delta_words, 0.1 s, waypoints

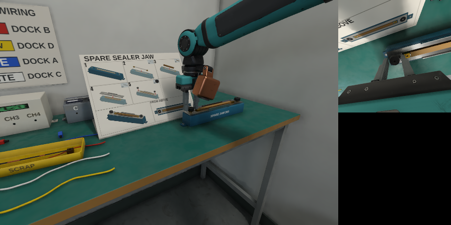R 82 206 573, 0 100 0, 89 0 45, 34. Camera 278, 0 37 93, 100 1 0

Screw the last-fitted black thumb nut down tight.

R up 1 tipaway 0
